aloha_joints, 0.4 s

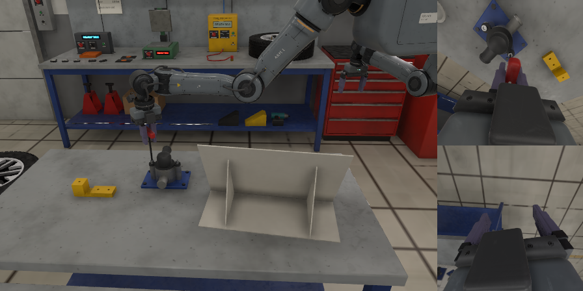R joints 15 -3 -8 91 -3 -100 11, 527 -170 1046, 9 1 -100, 0 -100 -1, 94. L joints 11 32 62 62 39 -97 98, 205 782 1036, 0 0 -100, -40 92 0, 22. Torso joints 663. Base. Camera -866 709 1554, 87 -14 -47, -17 -98 -2
[0.198, 0.550, 1.074, 1.089, 0.686, -1.692, 1.715, 0.23, 0.256, -0.045, -0.136, 1.585, -0.049, -1.752, 0.190, 1.00, 0.663, 0.000, 0.000, 0.000]

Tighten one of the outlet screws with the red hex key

[0.166, 0.508, 1.163, 1.167, 0.271, -1.699, 1.116, 0.00, 0.255, -0.045, -0.136, 1.586, -0.049, -1.751, 0.190, 1.00, 0.663, 0.000, 0.000, 0.000]
